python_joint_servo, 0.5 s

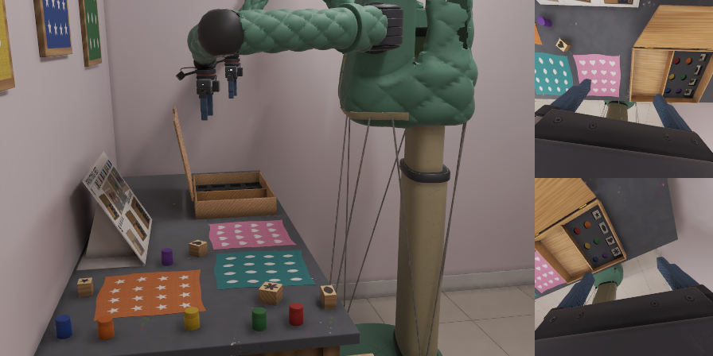R joints -31 143 -1 124 118 -35 34, 605 -425 408, 0 0 -100, 0 -100 0, 110. L joints 89 41 -97 121 -95 84 -100, 636 88 389, 0 0 -100, 0 -100 0, 110. Torso joints 896. Base. Camera 331 1948 635, 5 -97 -24, -100 -5 -1
right.servo_j([-0.536, 2.497, -0.018, 2.164, 2.068, -0.610, 0.600])
right.gripper.move(0.110)
left.servo_j([1.558, 0.718, -1.685, 2.112, -1.650, 1.470, -1.742])
left.gripper.move(0.110)
torso.move(0.896)
base.move(0.000, 0.000, 0.000)

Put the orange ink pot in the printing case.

right.servo_j([-0.534, 2.497, -0.019, 2.166, 2.067, -0.609, 0.600])
left.servo_j([1.558, 0.719, -1.685, 2.115, -1.651, 1.471, -1.740])
base.move(0.029, 0.026, -0.036)
